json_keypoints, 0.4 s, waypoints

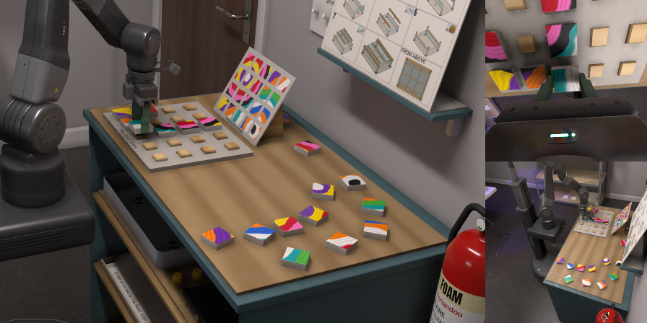R 368 124 58, 0 0 -100, 0 -100 0, 49. Base. Camera -300 -1622 905, 44 78 -45, 89 -45 7
{"arm": {"points": [367.9, 123.7, 178.2, 367.7, 158.0, 58.1, 367.9, 89.0, 58.2]}, "base": [0.0, 0.0, 0.000]}

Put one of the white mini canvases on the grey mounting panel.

{"arm": {"points": [368.1, 123.3, 158.4, 368.0, 153.2, 38.4, 368.1, 93.1, 38.5]}}
